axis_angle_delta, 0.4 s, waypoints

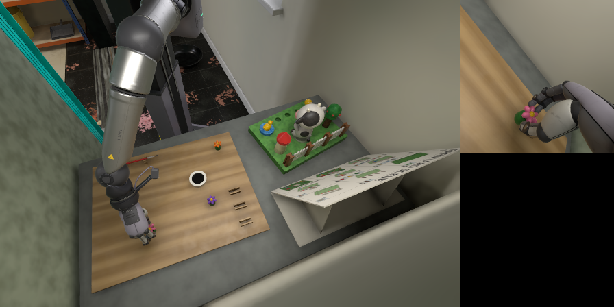R 142 -710 80, 0 0 -100, 53 -85 0, 24, tips 12 19 105, 20 56 106, 5 56 105, -8 34 50. Base. Camera 387 -808 702, -9 53 -84, 98 19 1

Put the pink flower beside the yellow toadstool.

position: 0.0 0.0 0.2; rotation: 0.99 0.00 0.11 0.1; gripper: 1.0; thumb: 0.1 1.3 -0.3; index: -0.1 -0.9 -0.2; middle: 0.0 -0.5 -0.2; ring: 0.0 0.1 -0.2
base: 0.0 0.0 0.0
